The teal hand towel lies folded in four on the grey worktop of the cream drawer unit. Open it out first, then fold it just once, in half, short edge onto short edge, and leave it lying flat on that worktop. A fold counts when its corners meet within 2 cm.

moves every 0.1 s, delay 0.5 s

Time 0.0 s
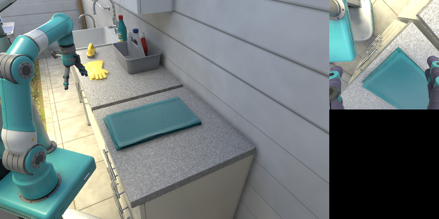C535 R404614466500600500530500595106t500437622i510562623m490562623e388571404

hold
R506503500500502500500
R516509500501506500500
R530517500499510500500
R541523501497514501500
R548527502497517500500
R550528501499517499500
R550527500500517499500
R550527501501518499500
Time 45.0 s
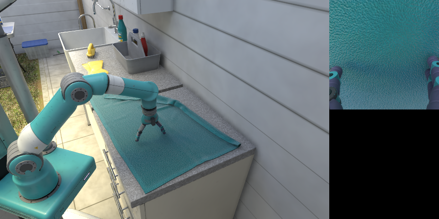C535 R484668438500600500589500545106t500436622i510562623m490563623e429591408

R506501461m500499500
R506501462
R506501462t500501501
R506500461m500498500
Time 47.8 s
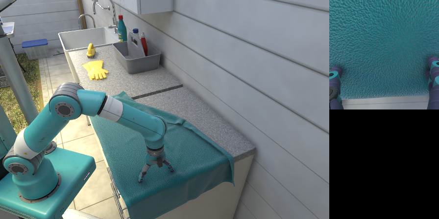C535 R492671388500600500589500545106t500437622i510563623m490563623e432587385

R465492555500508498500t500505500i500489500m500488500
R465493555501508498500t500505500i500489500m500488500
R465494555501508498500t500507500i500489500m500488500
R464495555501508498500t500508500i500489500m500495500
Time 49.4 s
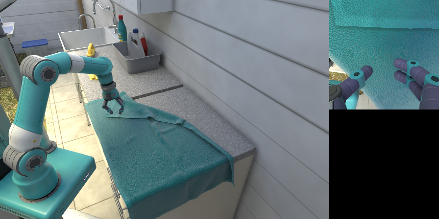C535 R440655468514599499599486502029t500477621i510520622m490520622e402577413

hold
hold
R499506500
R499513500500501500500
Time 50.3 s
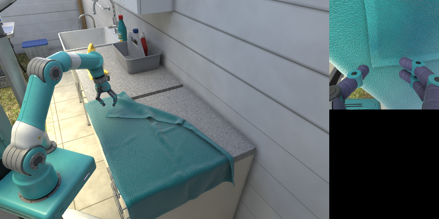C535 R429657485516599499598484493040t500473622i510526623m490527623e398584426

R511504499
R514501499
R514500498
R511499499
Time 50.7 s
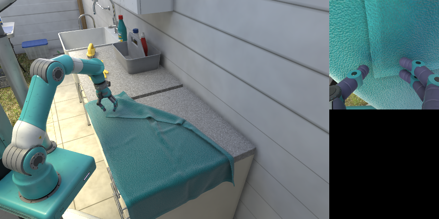C535 R429666485516599498598484492040t500473622i510526623m490527623e399586428

R508499499
hold
R502500500
Rt500505500i500496500m500496500
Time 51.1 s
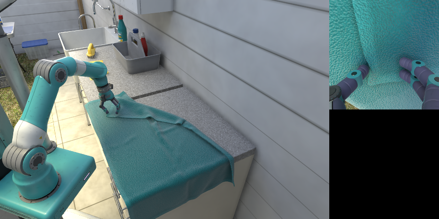C535 R432669485516599499598484492040t500472622i510526623m490527623e401588429

R500500500i500495500m500495500
Rt500505500i500495500m500495500
Rt500506500i500495500m500495500
Rt500506500i500495500m500495500
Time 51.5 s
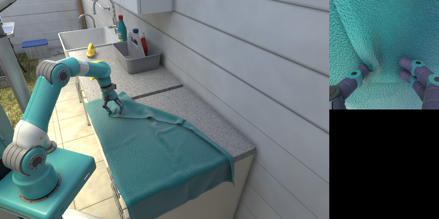C535 R436669484516599499598484492040t500472622i510526623m490527623e403588429

Rt500506500i500495500m500495500
Rt500506500i500495500m500495500
Rt500506500i500495500m500495500
Rt500506500i500495500m500495500
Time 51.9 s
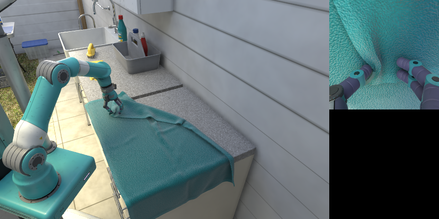C535 R436669484516599499598484492032t500477622i510522623m490523623e403588429

Rt500506500i500495500m500495500
Rt500506500i500495500m500495500
Rt500506500i500494500m500495500
Rt500506500i500494500m500494500
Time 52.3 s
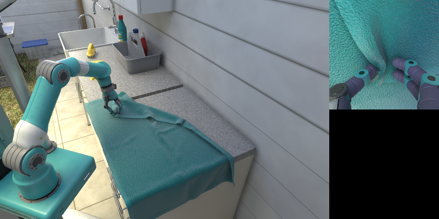C535 R436669484516599499598484492019t500484622i510517623m490517623e403588429

Rt500507499i500494499m500494499
Rt500508499i500493499m500493499
Rt500503499i500492499m500492499
Rt500502498m500497499
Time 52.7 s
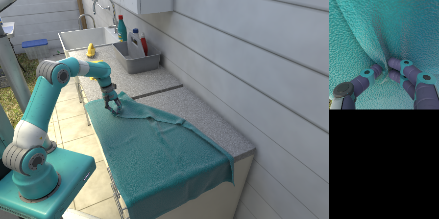C535 R436669484516599499598484492007t500490623i510512623m490512623e403588429

Ri500491498m500497498
Rt500517492i500489494m500488494
Rt500528485i500482489m500480490
Rt500535476i500476484m500474485
Rt500533477
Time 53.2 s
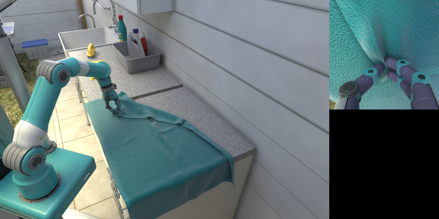C535 R436669484516599499598484492002t500492625i510508625m490510625e403588429

Rm500475486
hold
hold
R502491502500495503500
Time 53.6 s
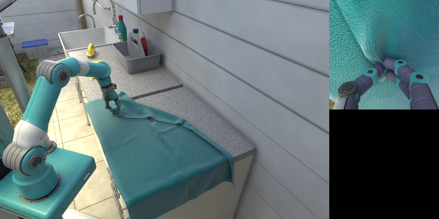C535 R436669484516599499598484492000t500494623i510506624m490507624e403588429

R505480504499490506500
R510468507499484509500
R514461512500479510500
R517463519503477506500i500475485
R520470524507477500500
R522478528512478494500
R522484530515479489500
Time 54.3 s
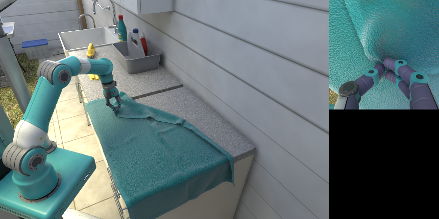C535 R437663486511599499599489502000t500494623i510506624m490507623e404588429

R523487532516480485500
R524488533517480483500
R524491534516480482500
R524493534516481480500
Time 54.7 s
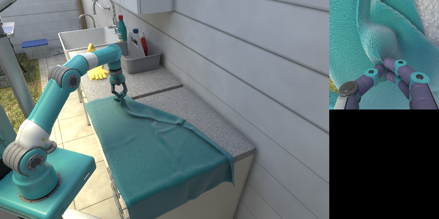C535 R445649494505600508594493533000t500494623i510506624m490506623e410594432

R524495534516482478500
R523497533516484477500
R522500532515486475500
R522503532514487474500
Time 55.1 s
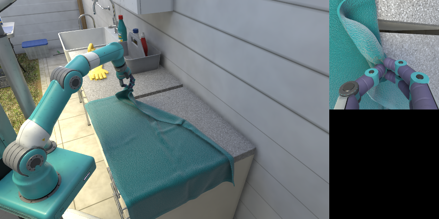C535 R455643508519592533577465554000t500495623i510506624m490506623e411596432

R521504533514487474500t500530478
R522506533514489473500
R522506533513491472500
R520506532512492472500
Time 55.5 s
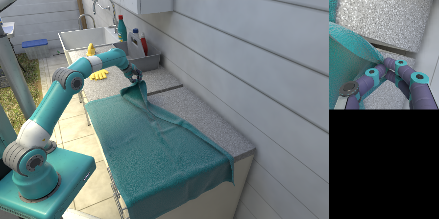C535 R464641522534575558547434559000t500495623i510506624m490506623e412597433

R516505527510494476500
R512505519508496482500
R507503510505498490500
hold
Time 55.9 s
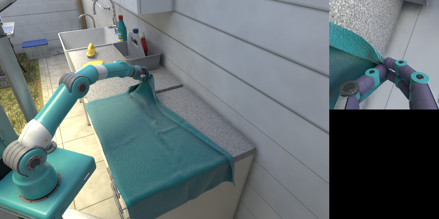C535 R474642536545547576508413549000t500495623i510506624m490506623e415604437

R500499501501500499500
hold
hold
hold
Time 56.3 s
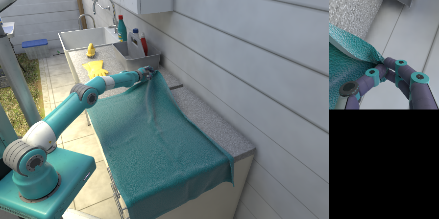C535 R480644547549523584478410538000t500496623i510507624m490506624e419619443

hold
hold
hold
hold
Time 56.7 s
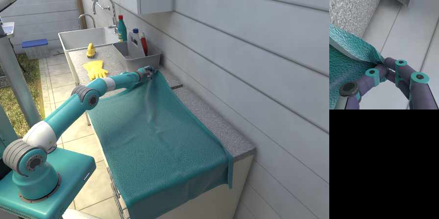C535 R481644547550521584477410536000t500496623i510507624m490506624e419622443

hold
hold
hold
hold
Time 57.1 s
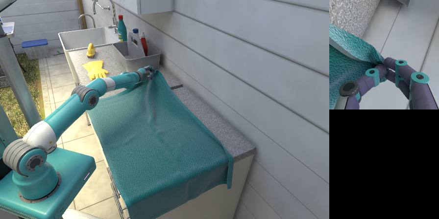C535 R481644547550521584477410536000t500496623i510507624m490506624e419622443

R497506502
R495511504501500500500t500529479i500475485m500476486
R496509504t500519487i500484491m500485492
Rt500497497i500503497m500503498
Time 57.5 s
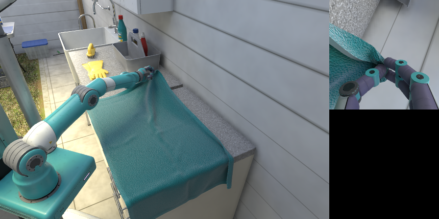C535 R481644547550521584477410536000t500496623i510507624m490506624e419622443

Rt500482500i500516499m500516500
Rt500479500i500518499m500518500
Rt500481500i500516500m500516500
Rt500492500i500507500m500508500
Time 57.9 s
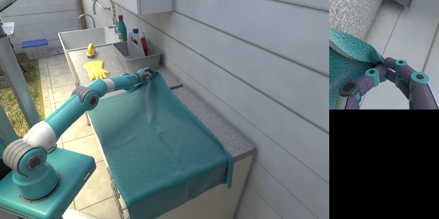C535 R479647548550521584477410536000t500495623i510507624m490506624e419623444

Rt500498500m500502500
R500499499501500501500t500501500
R499491499505501508500
R498484499508503514500t500503500i500497500m500497500
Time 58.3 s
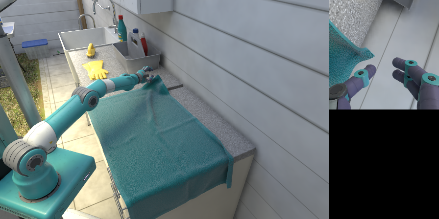C535 R479647548550520584477409536027t500479622i510520623m490520623e419624444

R496486498506504515500t500505499m500496499
R494493497503503513500t500502500m500498500
R494497496501503511500t500506499i500496499m500495499
R494498497500502508500t500499500i500501500m500501500
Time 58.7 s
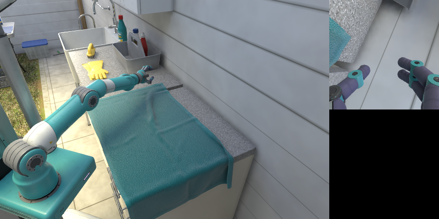C535 R479646548549520585478409534036t500474622i510525623m490525623e419624444

R496499499500501505500t500499501i500500501m500501501
R498500500t500498501i500501501m500502501
hold
hold
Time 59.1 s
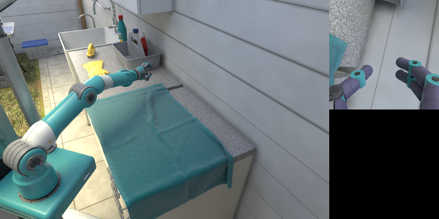C535 R477642547549524584499404528030t500478622i510522623m490522623e418619443

hold
hold
R492503497498500506500
R485505493495501513500
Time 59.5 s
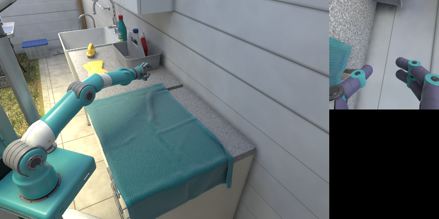C535 R476642547548527584505404528030t500477622i510522623m490522623e417616443

R474509488492503521500
R463514484490507529500
R459515483491511534500
R462514486494515536500
R467513490496520536500
R471512492499524535500
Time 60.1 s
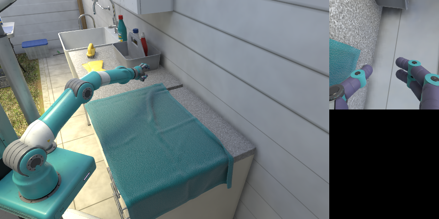C535 R472643545544536582517407532030t500477622i510522623m490522623e416613442

R473511493500526533500
R474511493501527531500
R474512494500528530500
R474512494499530529500
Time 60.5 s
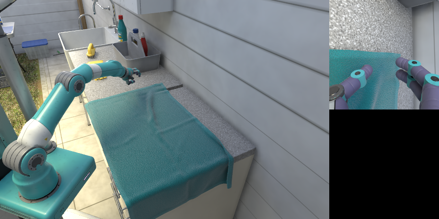C535 R456650538533563570563430533030t500477622i510522623m490522623e410604439

R476514494498527524500
R478518495497522519500
R483523496496514513500
R492526498496506507500
